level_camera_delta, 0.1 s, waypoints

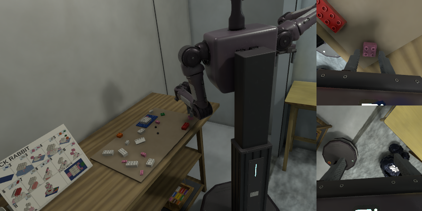R 766 565 1458, 0 100 0, 99 0 15, 110. L 103 810 1374, 0 100 0, -22 0 97, 42. Base. Camera 864, -7 46 89, 99 15 0

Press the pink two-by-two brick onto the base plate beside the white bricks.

R499500500500500500500 L500500500500499500500 B500500500
